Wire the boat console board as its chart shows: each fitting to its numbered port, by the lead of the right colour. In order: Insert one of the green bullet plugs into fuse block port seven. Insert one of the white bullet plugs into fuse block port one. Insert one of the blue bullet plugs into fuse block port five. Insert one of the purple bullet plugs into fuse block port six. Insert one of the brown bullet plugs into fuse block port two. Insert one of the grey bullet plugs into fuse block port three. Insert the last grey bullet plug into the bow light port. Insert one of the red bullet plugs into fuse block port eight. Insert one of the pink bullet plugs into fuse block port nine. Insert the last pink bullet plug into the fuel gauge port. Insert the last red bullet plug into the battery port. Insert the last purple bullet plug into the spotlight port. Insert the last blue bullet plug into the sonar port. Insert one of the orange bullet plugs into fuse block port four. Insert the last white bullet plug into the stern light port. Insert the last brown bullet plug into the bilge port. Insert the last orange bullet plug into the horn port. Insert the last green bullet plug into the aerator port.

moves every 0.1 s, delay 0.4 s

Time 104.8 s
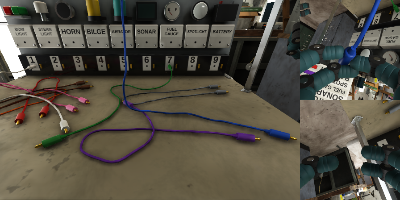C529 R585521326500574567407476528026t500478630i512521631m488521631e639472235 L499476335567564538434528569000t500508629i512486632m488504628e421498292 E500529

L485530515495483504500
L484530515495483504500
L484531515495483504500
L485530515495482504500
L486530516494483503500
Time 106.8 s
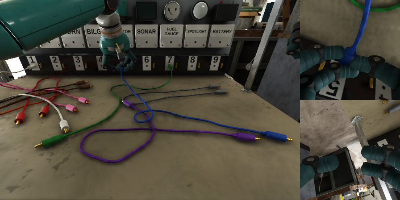C529 R585521326500574567407476528026t500478630i512521631m488521631e638472235 L473542376501587549407518469000t500508629i512486632m488504628e430510288 E500529

hold
hold
L499500505502500500500
L498499510504500500500
L498499510503500500500
L499499508
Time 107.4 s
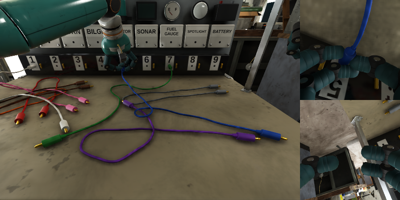C529 R585521326500574567407476528026t500478630i512521631m488521631e639472235 L473542379501587549406518469000t500508629i512486632m488504628e432508290 E500529

L500499508
L501499508
L500499507t500487491i500516492m500506496
L500499506t500489493i500513494m500505496
L500499504t500496498i500505498m500502499
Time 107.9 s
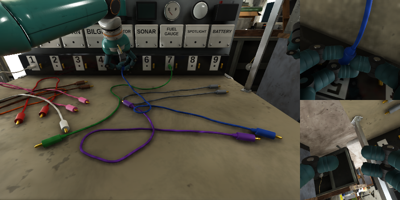C529 R585521326500574567407476528026t500478630i512521631m488521631e639472235 L472542383501585552407519470000t500508629i512486632m488504628e433507290 E500529

L500500502t500501500i500499500m500499500
L500500501t500502500i500498500m500497500
L500500500501499500500t500503500i500496500m500496500
L500500497506497497500t500504500i500496500m500495500
L500501495511494495500t500505500i500494499m500485501
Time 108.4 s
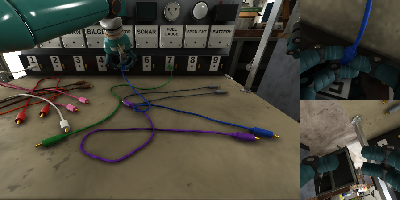C529 R585521326500574567407476528026t500478630i512521631m488521631e639472236 L472542385501585552406519470000t500509630i512486632m488504628e434505291 E500529

L500503493513492494500i500498499m500484502
L501502492514492493500t500494500i500507499m500497503
L501502492514493493500t500493500i500506499m500502502
L501502493514493494500i500506499m500503501
L501502496509496496500t500498500i500505500m500504500
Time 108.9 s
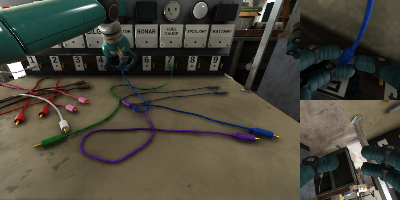C529 R585521326500574567407476528026t500478630i512521631m488521631e639472235 L472542383501579562410527467009t500514629i512481632m488496628e431510288 E500529

Lt500498498i500503499m500502499
Lt500496497i500504498m500504498
Lt500498498i500500499m500501499
L500500502t500498499i500501499m500501499
L500499504m500501500
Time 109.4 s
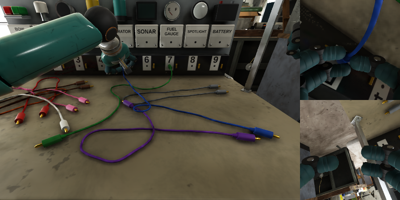C529 R585521326500574567407476528026t500478630i512521631m488521631e639472235 L472542381501564577417543465001t500509630i512488631m488494630e426522279 E500529

L501498507
L501498510
L500497512
L499498512t500496498i500499502m500498502
L499499512t500495498i500500502m500499502
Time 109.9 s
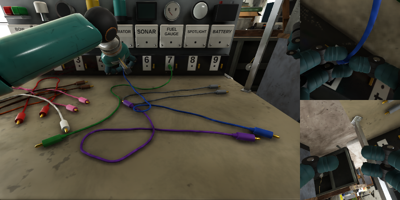C529 R585521326500574567407476528026t500478630i512521631m488521631e639472236 L472542381501564577417543465000t500508628i512489629m488496629e426522279 E500529

L499499511m500499501
Lt500494498i500501502
Lt500493497m500500501
hold
Lt500492496i500502501
